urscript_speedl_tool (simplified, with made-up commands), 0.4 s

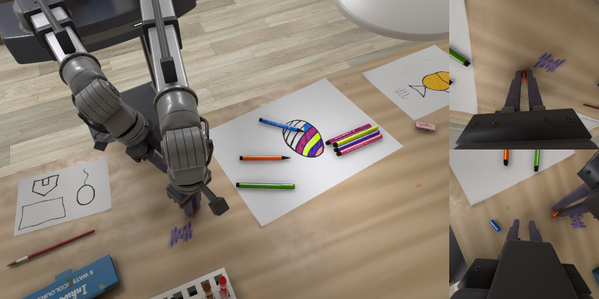R -133 604 392, 43 90 -3, -5 0 -100, 21. L -92 626 304, -7 100 6, -66 0 -75, 12. Camera 641, -3 80 59, 100 3 0

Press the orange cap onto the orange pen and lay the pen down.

right: speedl(in_tool([0.021, -0.006, 0.010, 0.00, 0.00, 0.00]), a=5)
right: rq_move(188)
left: speedl(in_tool([0.002, 0.000, -0.027, 0.01, -0.52, 0.00]), a=5)
left: rq_move(255)
